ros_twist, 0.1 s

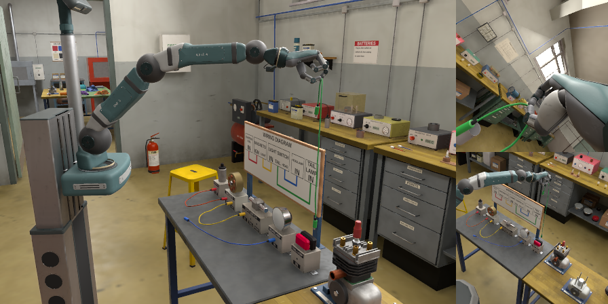R 848 -152 1431, 62 -25 -74, 77 0 64, 0, tips 18 37 107, 20 49 108, 7 45 63. Base. Camera 479 -1338 1521, 5 96 -27, 100 -5 0

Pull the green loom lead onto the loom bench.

twist: {linear: {x: 0.000, y: 0.000, z: 0.000}, angular: {x: 0.00, y: 0.00, z: 0.00}}
gripper: {position: 0.000}
thumb: {thumb_x: 0.000, thumb_y: 0.000, thumb_z: 0.000}
index: {index_x: 0.000, index_y: 0.000, index_z: 0.000}
middle: {middle_x: 0.000, middle_y: 0.000, middle_z: 0.000}
cmd_vel: {linear: {x: 0.000, y: 0.000}, angular: {z: 0.00}}
